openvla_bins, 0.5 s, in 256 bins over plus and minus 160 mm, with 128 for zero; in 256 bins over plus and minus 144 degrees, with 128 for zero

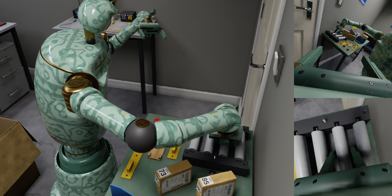R 299 168 1013, 22 50 83, 95 10 -31, 43. L 39 -326 1409, 28 66 -70, -94 6 -32, 110. Base. Camera 760, -4 -83 -56

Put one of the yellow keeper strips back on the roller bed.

126 111 116 128 128 129 100 128 128 128 128 128 128 255 128 128 128
